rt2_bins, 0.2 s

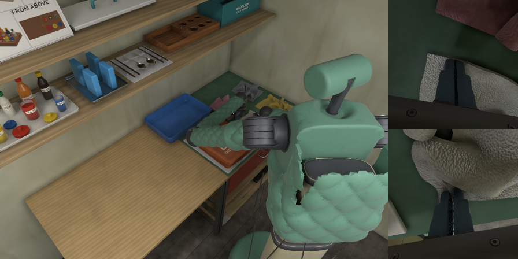R 646 39 16, 0 1 -100, 70 -71 -1, 4. L 794 180 16, 0 -1 -100, 71 -71 0, 1. Base. Camera -720 521 1440, 71 -1 -71, -1 -100 0

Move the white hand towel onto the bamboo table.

0 128 128 128 128 128 128 243 128 128 128 128 128 128 255 128 128 128
